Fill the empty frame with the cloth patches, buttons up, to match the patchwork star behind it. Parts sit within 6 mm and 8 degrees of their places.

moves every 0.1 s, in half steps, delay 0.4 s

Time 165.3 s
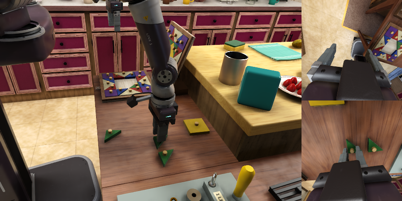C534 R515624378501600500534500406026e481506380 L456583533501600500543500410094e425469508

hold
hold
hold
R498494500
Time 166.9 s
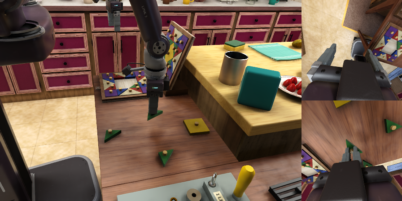C534 R507612404501600498494498400012e474494397 L456583533500600500543500410094e425469508

R470500602502546500500
R467500601502548500500
R467500601504548499500
R469500600504546501500
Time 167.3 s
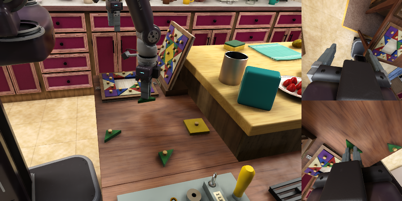C534 R500612426501600498460498408012e469495411 L456583533501600500543500410094e425469507

R469500600502546501500
R470500602502546500500
R471504598502546500500
R473508591502542500500
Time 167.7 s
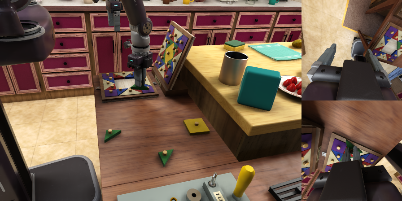C534 R494612445500600498434499425012e465497420 L456583533501600500543500410094e425469507

R479508571502532500500
R485506547502522500500
R491502523502512500500
R497500505
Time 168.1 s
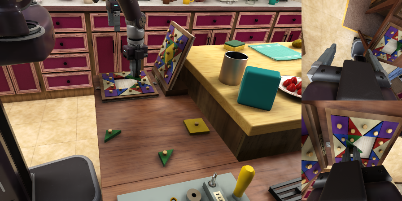C534 R488613467500600498412499452012e460501433 L456584534501600500543500410094e425468507

R500500498
R500500498
hold
hold
